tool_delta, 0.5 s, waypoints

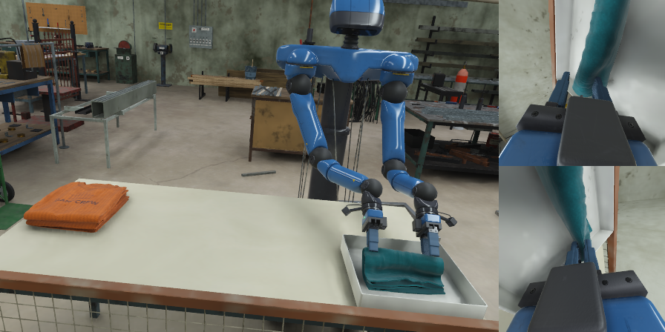R 448 650 1046, -11 64 -76, -9 -77 -63, 12. L 623 639 1011, -11 64 -76, 9 77 64, 46. Base. Camera 736, 2 35 94, 100 -6 0

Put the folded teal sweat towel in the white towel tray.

R500500500500500499498 L500495484501500500503
